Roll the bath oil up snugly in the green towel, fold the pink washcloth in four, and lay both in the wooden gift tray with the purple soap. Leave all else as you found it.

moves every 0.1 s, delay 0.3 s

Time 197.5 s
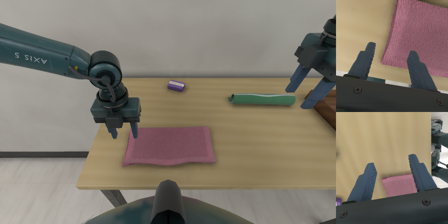C545 R577559321500600500502500400051e626532271 L469596321502600500600498503048e405508295 E500545

L501517500
L500510500
L500503500500500500489
L502502500500500499500
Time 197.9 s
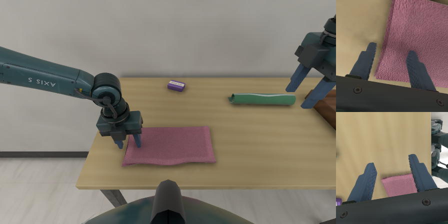C545 R578559321500600500502500400051e626531271 L470606320508600500600492503047e403518297 E500545

L504502500500500498481
L505502500500499497500
L505502500500499497490
L506501500500500497490
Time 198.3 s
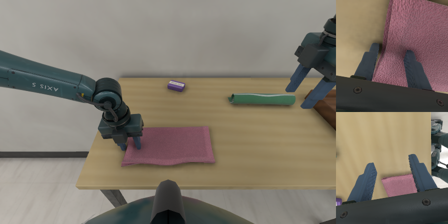C545 R577559321500600500503500400051e626532271 L471610320510600501599490503037e403519298 E500545

L505502500499500497491
L506501500499500497492
L506501499500500497494
L505502499500500498495
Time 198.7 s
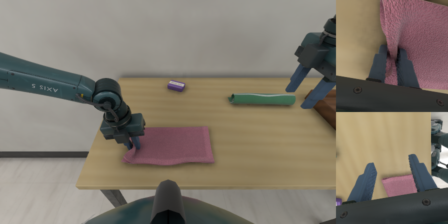C545 R577559321500600500502500400051e626532271 L473609320514599501599486503016e403520297 E500545

hold
hold
L500501500
hold
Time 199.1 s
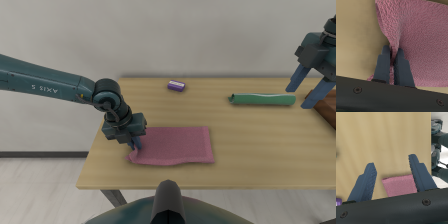C545 R578559321500600500502500400051e626531271 L476609320519598501598481503008e402521297 E500545

hold
L510488500500500502500
L521474501500500504500
L530468501500500506500
L533469501500500507500
L536473501500501508500
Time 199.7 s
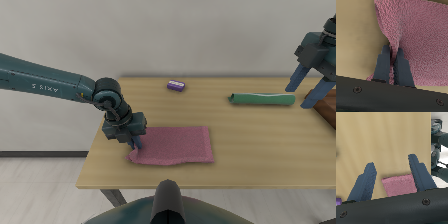C545 R578559321500600500502500400051e626531271 L477607320518598500598482503007e403520298 E500545

L539478502500500509500
L541489502500500511500e560489510
L542499502500500512500
L541511501500500513500
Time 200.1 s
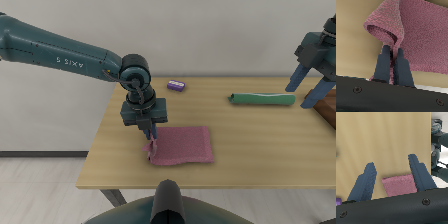C545 R577559321500600500502500400051e626531271 L489596320510599500599490503007e418512302 E500545

L540519501500500513500
L537522502500500512500
L534521501500500510500
L530518501500501507500
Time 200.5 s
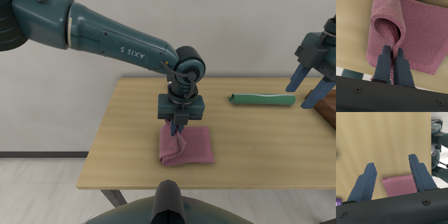C545 R577559321500600500502500400051e626531271 L509593321491600500600509503007e445511306 E500545

L525516501500501505529e531527495
L515510501e516523499
L508504500e505513500
L504500501501500500500e501506500
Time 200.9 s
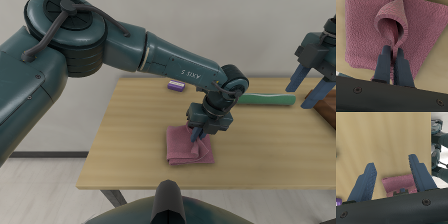C545 R577559321500600500502500400051e626531271 L522601321477597499597523503007e469521305 E500545

L504500500e501506500
L504499500e502505500
L504498500500500499510
L503492500500500492500
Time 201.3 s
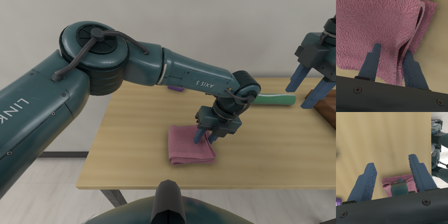C545 R578559321500600500502500400051e626531271 L528605322474597499597526503034e473528304 E500545

L502485500500500486520
L501480501500500484500
L502479500500500486500
L502479500500500497500
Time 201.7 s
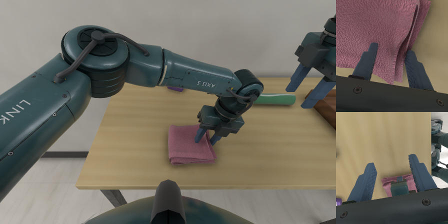C545 R577559321500600500502500400051e625531271 L530603322478598499598522503046e471528305 E500545

L501480500500500509500
L502487500500500509500
L501495500
hold
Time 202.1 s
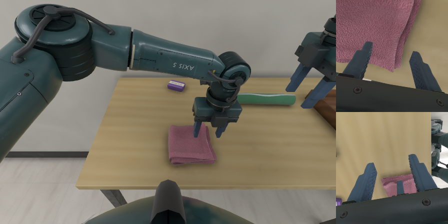C545 R578559321500600500502500400051e626531271 L530594322494600500600506503058e462522307 E500545

L499500500
L500503500
L501517501500499500500
L502531502500498500500
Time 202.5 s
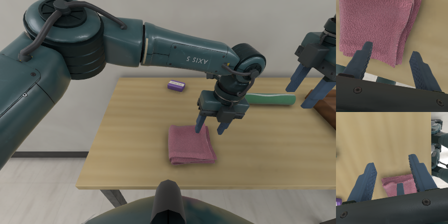C545 R578559321500600500502500400051e626531271 L531591322486599500599514503058e466521306 E500545

L502535502
L502530502500499500500
L501524501
L500519501
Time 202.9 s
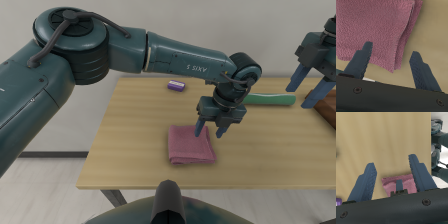C545 R577559321500600500502500400051e626531271 L531598322486599499599514504058e467524306 E500545

L500511500
L499504500500500501489
L497504500500500502500
L495503500500500504479
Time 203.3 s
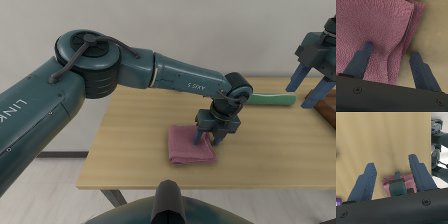C545 R577559321500600500502500400051e626531271 L531609323486599499599514505058e469531306 E500545

L494503499499500505500
L494503499499500505490
L493503499499500505490
L493503499500500505490
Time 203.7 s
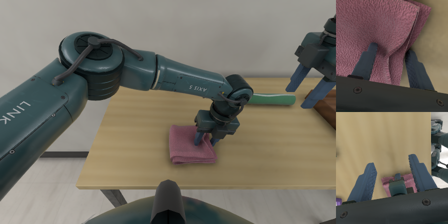C545 R578559321500600500502500400051e626531271 L530609323482598500598518505040e471531306 E500545

L493502499500500505490
L493502499499500505490
L495503500499500504490e502507500
L497503500500500502492
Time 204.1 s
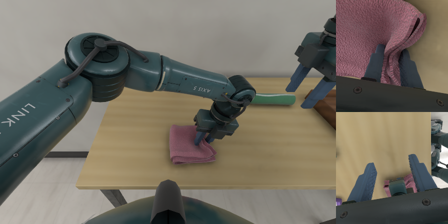C545 R578559321500600500502500400051e626531271 L527609323474597499596526505023e473531305 E500545

L498503500500500500493
L498503500500500500493
L498504500500500500494
hold
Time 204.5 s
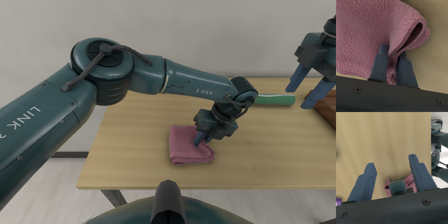C545 R577559321500600500502500400051e626532271 L526609323469595499595531505014e474533305 E500545

hold
hold
L494488500
L490472499
L488460500500500499494
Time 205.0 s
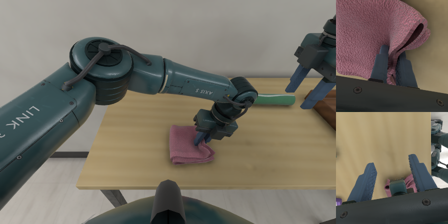C545 R577559321500600500502500400051e626532271 L526609323469595499595531505013e474532305 E500545

L489455499499500498495
L488451499499500497495
L488449499500500496500
L487448500500499496500
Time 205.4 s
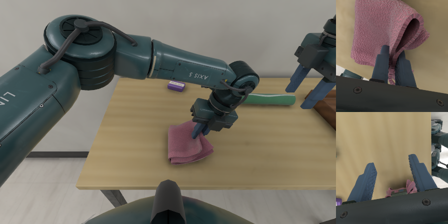C545 R578559321500600500502500400051e626532271 L522596322470595499595530505010e469526306 E500545

R498501502500500500532 L485450499500500496500
R487506516501503503500 L477461498500501496500
R474511531501506506500 L467473496500501497500
R468514538501507508500 L457485495500501497500
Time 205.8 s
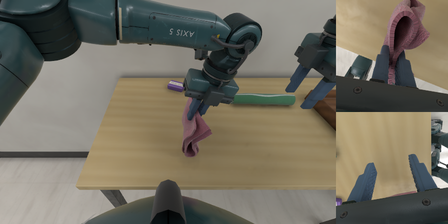C545 R577559321500600500502500400051e626532271 L517574322476597499597524505010e458513305 E500545

R468514539502507508500 L450493494500501498500
R468513538502507508500 L447498493500502499500
R468514538502507508500 L446499493499502499500
R468514539502508508500 L446498493499502498500
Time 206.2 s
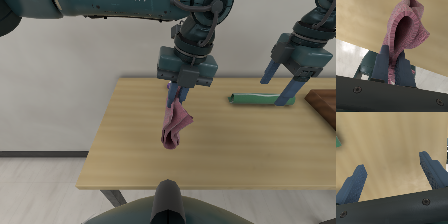C545 R567564334491600501494501400083e621533279 L501564320481598500598519504010e441506304 E500545

R468513539502508508500 L447498493500502498500
R468513539503507509500 L447498493500502499500e449504476
R468513539503507509500 L447498493500502499500
R468513539502507508500 L447497493500502498500
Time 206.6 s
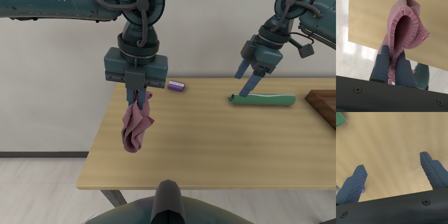C545 R553570350480598505483502401083e611535290 L478563317484599501599516501010e417506299 E500545

R468513539502507508500 L451498494500502498500
R468513540503507508500 L469499496
R469513540503508508500
R470512540502508509500
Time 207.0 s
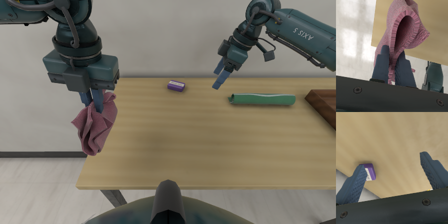C545 R539575367469595510473501404083e599539299 L456562314486599502599514498010e396509287 E500545

R471512537502507508500
R481507523502504505500 L499500500
R493502509
hold
